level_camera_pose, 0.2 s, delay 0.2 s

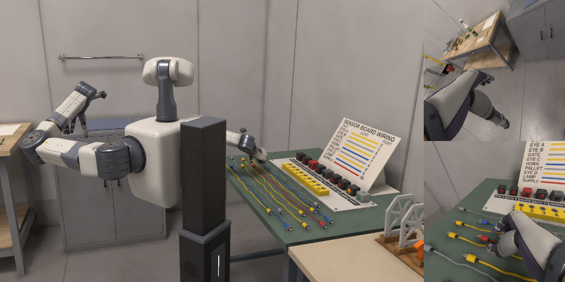R 233 661 1837, -17 79 59, 96 -1 28, 14, tips 15 26 125, 15 67 125, 6 43 75, -10 40 67, -21 39 60. L -591 432 1555, 0 100 0, 80 0 -59, 96, tips 15 12 123, 21 -106 124, 4 -106 125, -13 -107 122, -28 -104 102. Base. Camera 710, 0 29 96, 100 0 0
R558665709483579559596499528014t500500500i500500500m500500500r500500500l500500500 L352608639500600500580500441096t500500500i500500500m500500500r500500500l500500500 B500500500

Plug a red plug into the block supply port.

R558665709483579559596500528011t500502500i500499500m500501500r500500499l500501500
